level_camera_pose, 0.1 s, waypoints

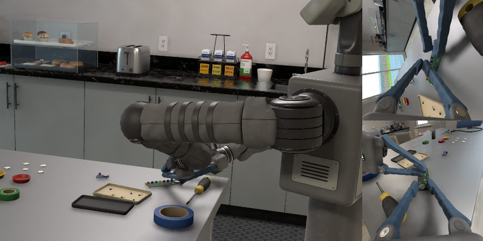R 27 590 1732, -84 33 -42, -45 0 89, 24. L -19 570 1712, -35 51 78, 21 86 -46, 0. Camera 615, 1 22 97, 100 -5 0
R507648683416533458455500589024 L495643678465551578521586454000

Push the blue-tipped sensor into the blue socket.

R507650683416534458456500590024 L496644678463544582518590460000
